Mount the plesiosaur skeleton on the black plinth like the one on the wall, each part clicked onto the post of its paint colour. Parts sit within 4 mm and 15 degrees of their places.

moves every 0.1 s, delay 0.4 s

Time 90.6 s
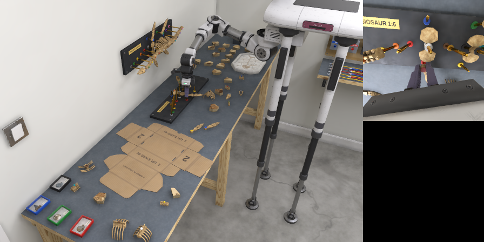C537 R506751655499600500517500599015e549670731

hold
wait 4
R500494500
R500484500
R500475500
R500473500
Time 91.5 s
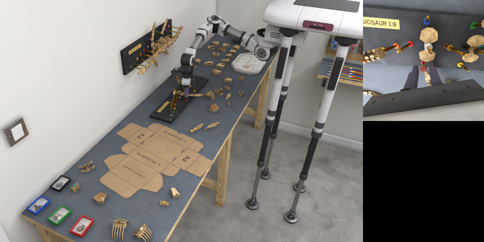C537 R506751655499600500517500599026e549670731

R500479500
R500489500
hold
hold
hold
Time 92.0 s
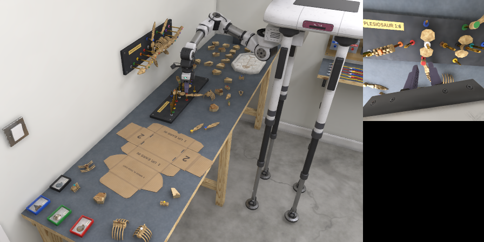C537 R506741655499600500517500599026e551666732

B500501500
B499503500
B497507500
B495512500
B494516500
B493520500
B492524501
